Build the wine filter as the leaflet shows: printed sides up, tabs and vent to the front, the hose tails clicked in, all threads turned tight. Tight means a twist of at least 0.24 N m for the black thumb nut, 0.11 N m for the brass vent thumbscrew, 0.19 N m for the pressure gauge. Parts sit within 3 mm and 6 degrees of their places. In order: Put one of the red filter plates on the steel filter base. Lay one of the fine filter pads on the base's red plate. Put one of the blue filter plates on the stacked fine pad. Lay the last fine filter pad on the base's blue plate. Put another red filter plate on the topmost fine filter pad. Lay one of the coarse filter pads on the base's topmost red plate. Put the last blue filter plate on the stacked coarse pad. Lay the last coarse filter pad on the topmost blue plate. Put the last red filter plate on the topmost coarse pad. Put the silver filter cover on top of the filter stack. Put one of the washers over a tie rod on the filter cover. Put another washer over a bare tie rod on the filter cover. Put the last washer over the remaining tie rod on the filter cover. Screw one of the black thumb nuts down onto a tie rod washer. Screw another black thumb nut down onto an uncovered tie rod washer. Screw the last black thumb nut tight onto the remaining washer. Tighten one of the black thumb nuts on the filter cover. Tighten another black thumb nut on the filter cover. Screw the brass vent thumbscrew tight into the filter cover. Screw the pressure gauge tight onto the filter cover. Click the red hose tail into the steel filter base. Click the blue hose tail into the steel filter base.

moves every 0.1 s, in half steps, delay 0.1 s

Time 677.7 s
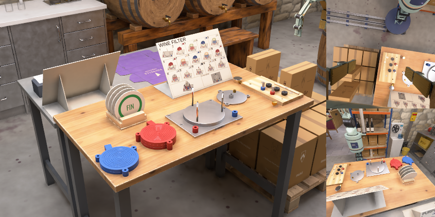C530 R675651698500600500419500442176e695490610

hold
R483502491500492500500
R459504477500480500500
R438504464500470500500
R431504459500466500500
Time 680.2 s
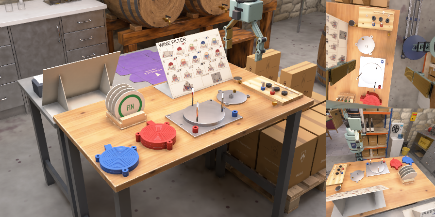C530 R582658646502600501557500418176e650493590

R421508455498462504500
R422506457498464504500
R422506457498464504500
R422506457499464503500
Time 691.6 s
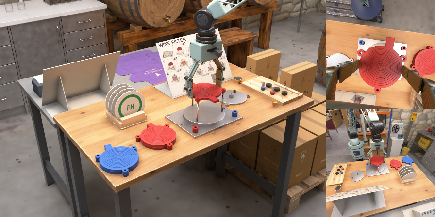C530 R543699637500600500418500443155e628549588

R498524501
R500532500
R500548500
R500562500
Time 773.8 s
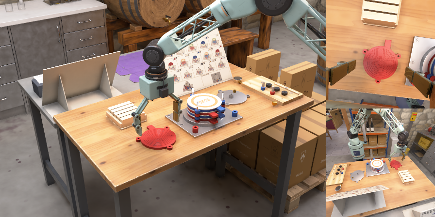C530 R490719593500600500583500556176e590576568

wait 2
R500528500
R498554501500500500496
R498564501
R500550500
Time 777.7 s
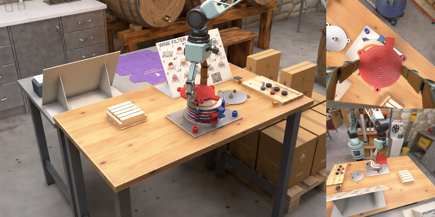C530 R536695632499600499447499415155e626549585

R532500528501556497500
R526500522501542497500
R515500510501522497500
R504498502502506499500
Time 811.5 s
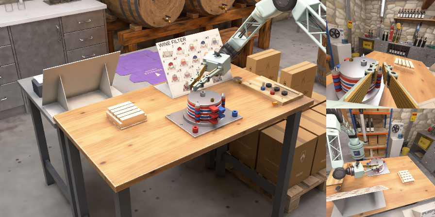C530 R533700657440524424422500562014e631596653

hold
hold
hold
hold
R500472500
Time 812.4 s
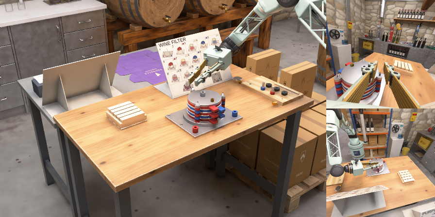C530 R534692658439525425422500562025e634590650

R580506519532488503503
R596508519539486500500
R599514520541486500504
R600516519540484498500
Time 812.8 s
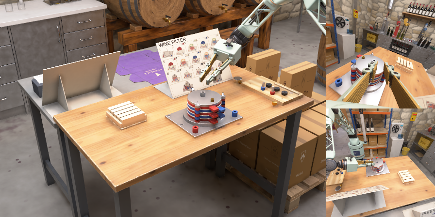C530 R549693661443539428419485556028e643580648

R600520521539484496500
R600520521539482496500
R601520520539480496500
R600522521537478493503
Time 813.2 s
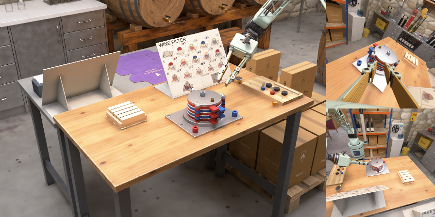C530 R571696665449558436414470541029e656567642

R599522520536476491500
R599522520538474490500
R599520520538474490500
R600520521535474489500
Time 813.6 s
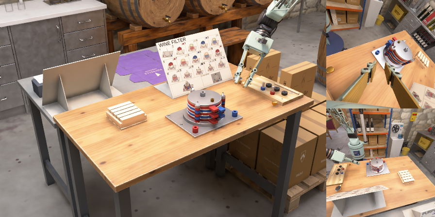C530 R593701669459574447409463519032e665558636

R601522523535476489503
R600522521535476489500
R601520520535474489500
R600522521533472486500
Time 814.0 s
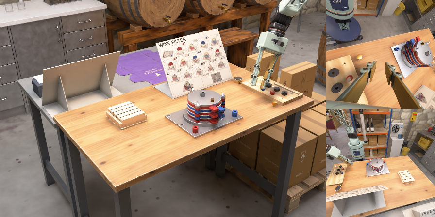C530 R618707674471588464407465491035e676548627

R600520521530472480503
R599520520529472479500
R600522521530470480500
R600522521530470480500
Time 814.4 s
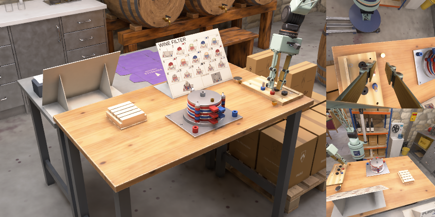C530 R638711678483596477408476468038e680543622

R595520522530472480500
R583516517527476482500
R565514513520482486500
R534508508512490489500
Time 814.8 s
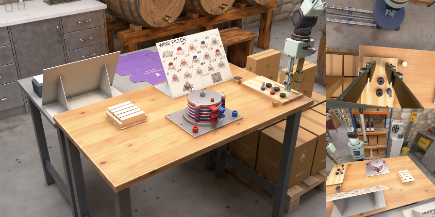C530 R658715682495600495416493447038e686539616

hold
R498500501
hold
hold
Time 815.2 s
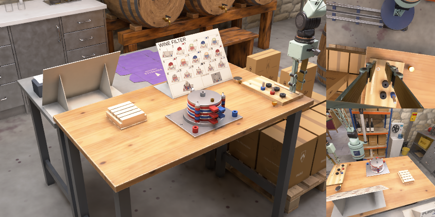C530 R663716683499600500418499443038e686538615

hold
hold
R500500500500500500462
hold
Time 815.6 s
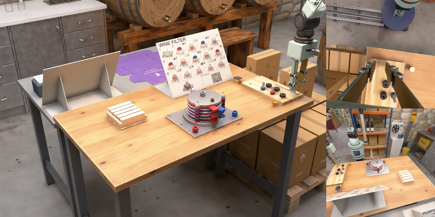C530 R663716683500600500418500443038e686538615

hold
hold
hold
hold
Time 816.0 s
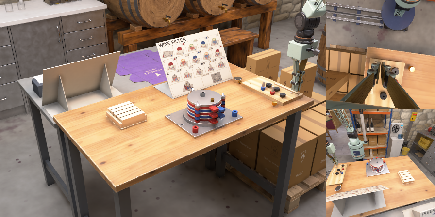C530 R663716683500600500418500443000e686538615

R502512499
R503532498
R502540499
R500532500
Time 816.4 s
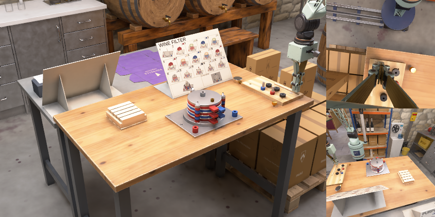C530 R663719683500600500418500443000e685540617

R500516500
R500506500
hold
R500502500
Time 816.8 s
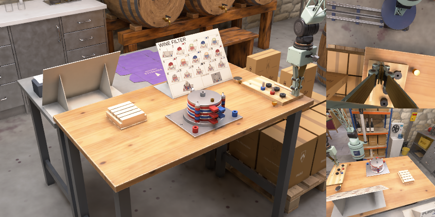C530 R663724683500600500418500443000e684542620

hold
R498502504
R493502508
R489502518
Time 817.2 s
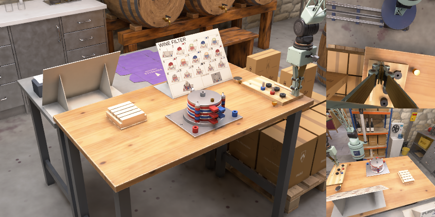C530 R663724684500600500418500443000e684542620

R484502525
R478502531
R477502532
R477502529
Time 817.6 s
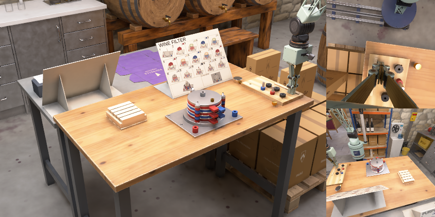C530 R659724689500600500418500443000e682544623

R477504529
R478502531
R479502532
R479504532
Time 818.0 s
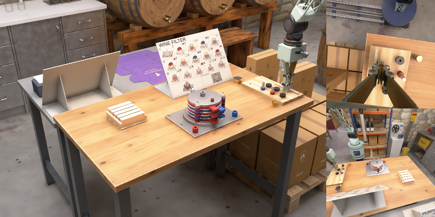C530 R654724696500600500418500443000e680547626

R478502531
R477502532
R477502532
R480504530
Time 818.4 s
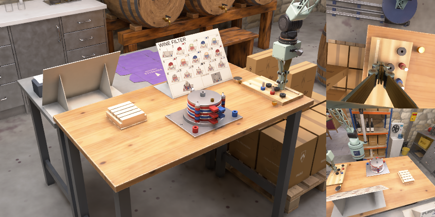C530 R650724703500600499418500443000e677550630

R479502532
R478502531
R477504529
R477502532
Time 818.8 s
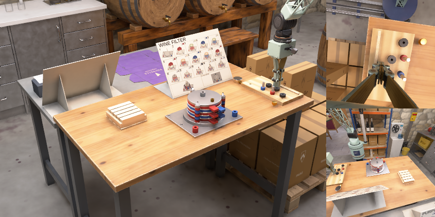C530 R645724710500600499418500443000e674554635

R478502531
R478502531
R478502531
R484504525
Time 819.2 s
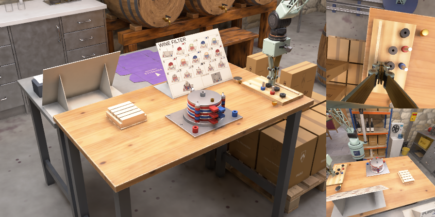C530 R640724716500600499418500443000e672557637

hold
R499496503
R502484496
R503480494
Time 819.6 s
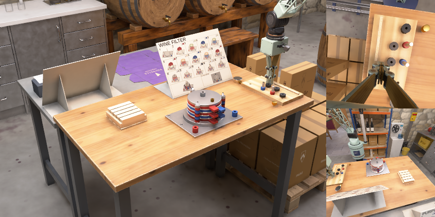C530 R639723718500600500418500443000e671558639

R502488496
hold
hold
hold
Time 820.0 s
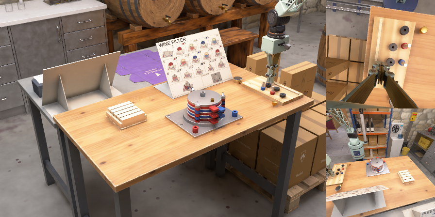C530 R639721718500600500418500443000e672556637

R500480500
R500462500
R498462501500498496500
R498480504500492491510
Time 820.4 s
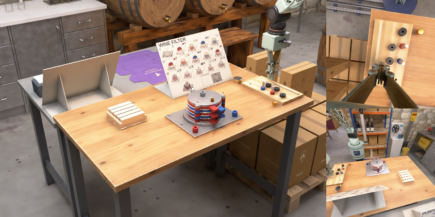C530 R640716718500600501418500443000e673554635

R495492503500480479507
R497498502503472468509
R493504504503468461500
R494504506503464457500
